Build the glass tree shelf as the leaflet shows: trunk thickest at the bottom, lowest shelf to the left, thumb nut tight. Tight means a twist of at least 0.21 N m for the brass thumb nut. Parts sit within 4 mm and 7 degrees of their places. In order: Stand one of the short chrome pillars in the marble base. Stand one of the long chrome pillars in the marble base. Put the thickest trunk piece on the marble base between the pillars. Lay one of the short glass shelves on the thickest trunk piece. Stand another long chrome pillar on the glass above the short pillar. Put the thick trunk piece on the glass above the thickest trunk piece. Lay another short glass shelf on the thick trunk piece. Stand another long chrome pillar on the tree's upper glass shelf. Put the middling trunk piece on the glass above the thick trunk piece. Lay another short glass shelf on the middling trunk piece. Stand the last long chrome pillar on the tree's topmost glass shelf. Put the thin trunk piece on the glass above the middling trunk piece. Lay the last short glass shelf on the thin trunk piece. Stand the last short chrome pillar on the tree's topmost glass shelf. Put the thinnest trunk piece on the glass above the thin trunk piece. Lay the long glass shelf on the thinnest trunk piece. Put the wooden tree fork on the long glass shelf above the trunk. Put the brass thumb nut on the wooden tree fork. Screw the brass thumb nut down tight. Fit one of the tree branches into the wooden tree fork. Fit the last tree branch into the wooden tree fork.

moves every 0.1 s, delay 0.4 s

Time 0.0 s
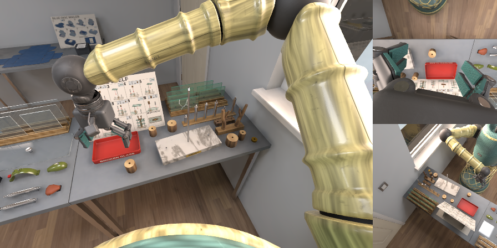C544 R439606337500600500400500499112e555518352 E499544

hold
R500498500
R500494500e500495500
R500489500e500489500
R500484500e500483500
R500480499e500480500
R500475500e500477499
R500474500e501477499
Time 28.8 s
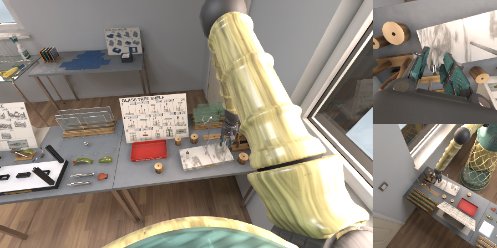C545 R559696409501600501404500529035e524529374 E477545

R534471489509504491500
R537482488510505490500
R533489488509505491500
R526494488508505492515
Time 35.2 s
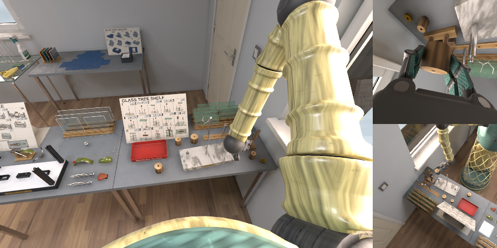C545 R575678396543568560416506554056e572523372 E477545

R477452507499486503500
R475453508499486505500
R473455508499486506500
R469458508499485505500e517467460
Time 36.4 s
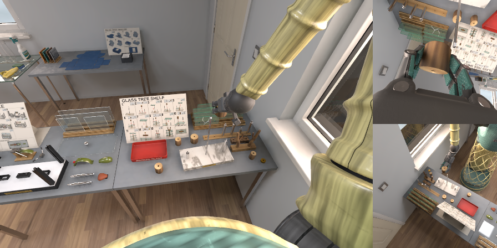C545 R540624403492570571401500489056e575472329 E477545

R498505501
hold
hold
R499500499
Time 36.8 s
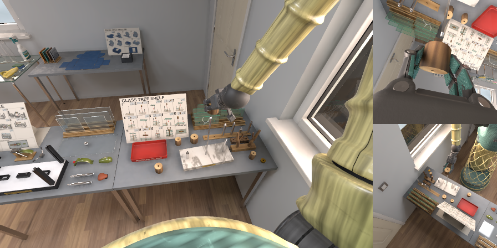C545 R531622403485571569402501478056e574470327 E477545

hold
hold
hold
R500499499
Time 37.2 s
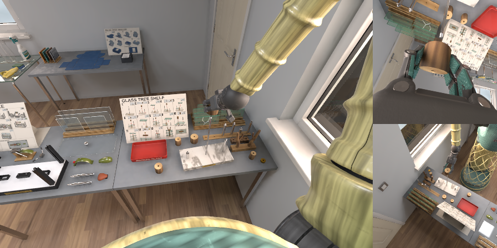C545 R531623403485571569402500478056e574471328 E477545

hold
hold
hold
R500507500
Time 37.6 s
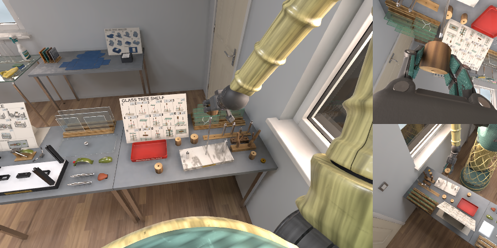C545 R531623403485571569402500478056e574472329 E477545

R500514500
R499516501
R499514500500499500500
R499510499
R500506498
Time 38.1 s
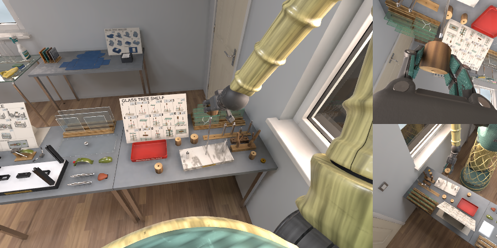C545 R531624403485571569402500478056e574472330 E477545

R500507499
R501509500
R500507501
R498504500
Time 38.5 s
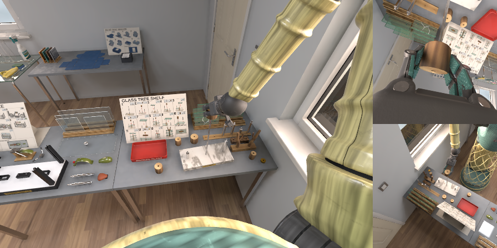C545 R531630403484571569403500477056e575477335 E477545

hold
R499501498
R501501499
R502502500
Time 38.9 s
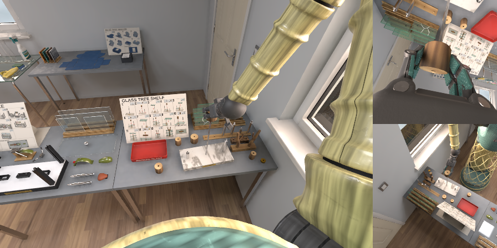C545 R531633403484571569403500477056e576480338 E477545

R501503500
R499503500
hold
hold
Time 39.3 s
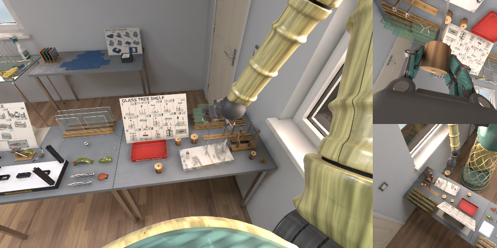C545 R531634403484570569403501477056e575480339 E477545

hold
hold
R500513500
R499528500
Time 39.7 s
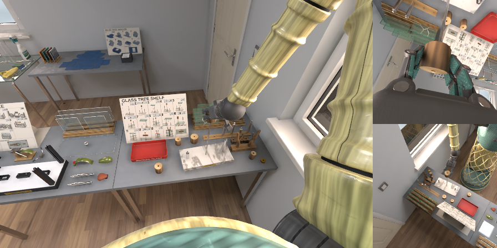C545 R531635403484571569403500477056e575481340 E477545

R499543500e502538536
R500550500e503546540
R500553500500500500500e502551541
R500553499e500552538
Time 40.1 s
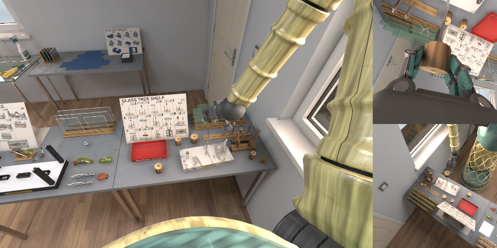C545 R531637404484571569403500477056e575483342 E477545

R500553499e499553534
R499553500e498553530
R500552500e497554527
R500552500e496554524
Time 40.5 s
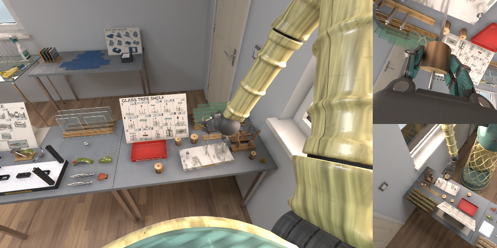C545 R531657403485571569403501478056e575501358 E477545

R500553500e494553521
R499552500e493553518
R500544500e495546513
R500535500e496537509
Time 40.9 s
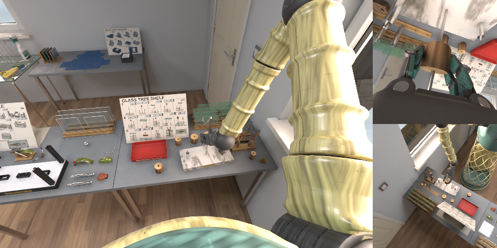C545 R531681403485571569403501478056e574524372 E477545

R500525500
R499516500500500500523
R500507500
R500502499
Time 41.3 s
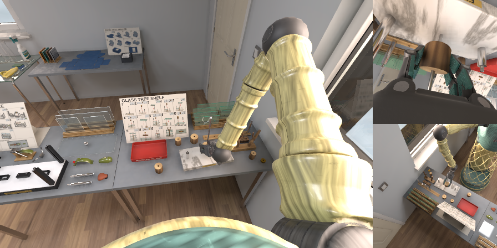C545 R531702403485571569403501478056e571546380 E477545

hold
hold
hold
R502489490
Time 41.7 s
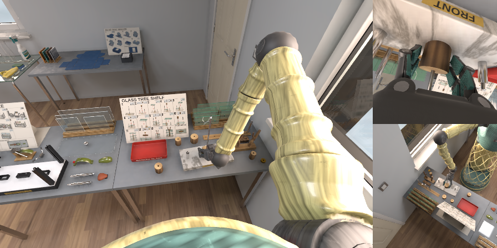C545 R531710403484570569403500478078e570554382 E477545

R505478479
R509467472499497498500
R513461471497494496500
R516461478495490494500
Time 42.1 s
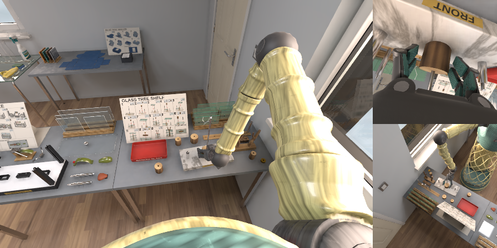C545 R531710403484571569403500478079e570554382 E477545

R519463485493487493500
R520464489492485492500
R520465490492484491500
R518467495492485490500
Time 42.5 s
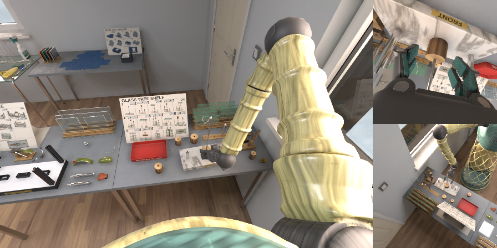C545 R535698393483572567404502473079e574541378 E477545

R517469501492486490497
R514473509492486489500
R513477517492486489487
R510481526491487488500
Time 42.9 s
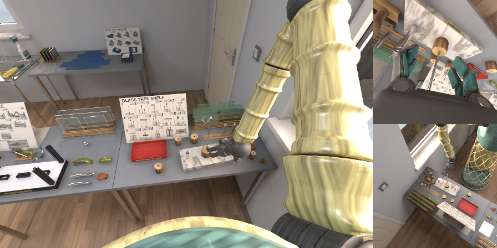C545 R543682387479581555412509453079e576517368 E477545

R508485533492488487490
R504489541492488486500
R501492547492489485491
R501494550493489485500
